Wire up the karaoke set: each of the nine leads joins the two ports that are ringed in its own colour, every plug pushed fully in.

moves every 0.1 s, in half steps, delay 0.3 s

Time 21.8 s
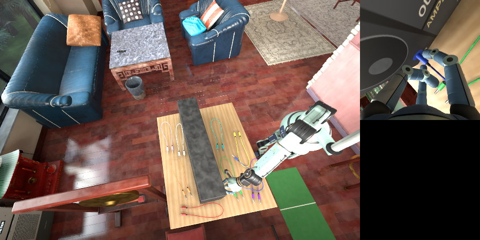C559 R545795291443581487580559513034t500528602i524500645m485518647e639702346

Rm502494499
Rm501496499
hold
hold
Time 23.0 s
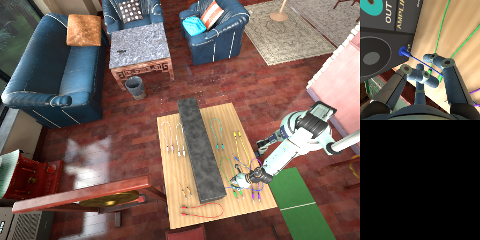C559 R564790302448585503584552485024t500528602i514508647m487508647e648687348

R558514593508562505500
R555524590509560507500
R542530575511550507500
R528534557511536505500
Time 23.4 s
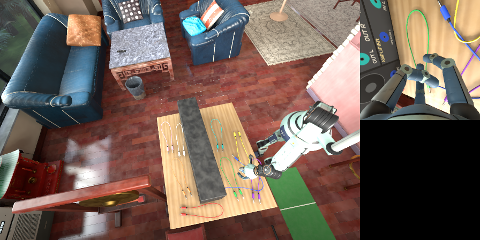C559 R578791322454585527569553450024t500529602i514508647m487508647e653681351

R516534536510522503500
R508528517506510499500
R503518506
R500510502
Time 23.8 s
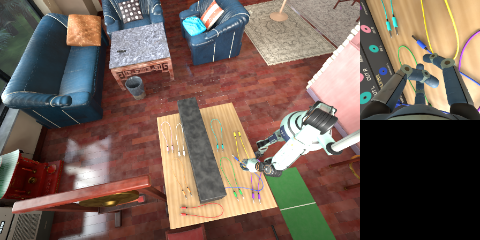C559 R585797336461580545550560438024t500528602i513508647m487508647e651684349

R500504500
hold
hold
Ri505503500m495503500
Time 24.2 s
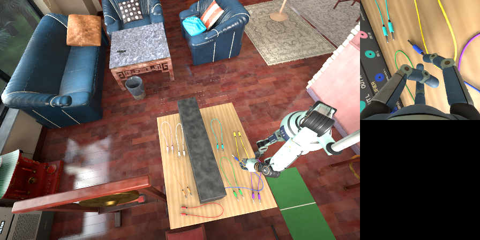C559 R586800337462580547550560438024t500529602i513508647m487508647e650686348

hold
Ri504502500
Rm498501500
hold
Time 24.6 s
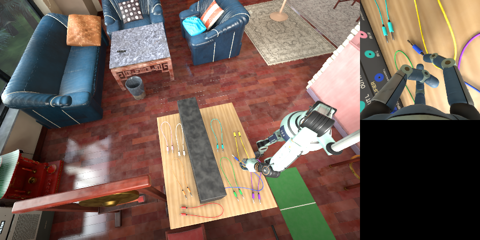C559 R586800337462580547550560438028t500529602i516510647m484510647e650686348

hold
hold
hold
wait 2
R488500517
